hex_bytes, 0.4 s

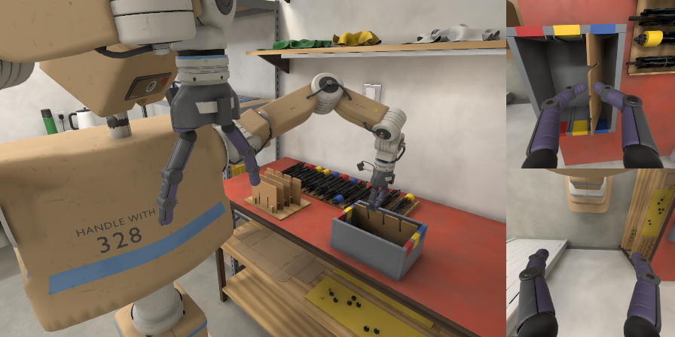R -59 179 344, 0 100 0, 74 0 67, 126, tips 0 -74 146, 0 74 147. L 396 497 824, 0 100 9, 73 -6 68, 9, tips 0 12 145, 0 -13 146. Base. Camera 1447, -1 39 92, 100 4 0

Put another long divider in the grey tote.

800800800800800800000800800800800800800A9B8C659381D831700E8A800815801800800800800800800
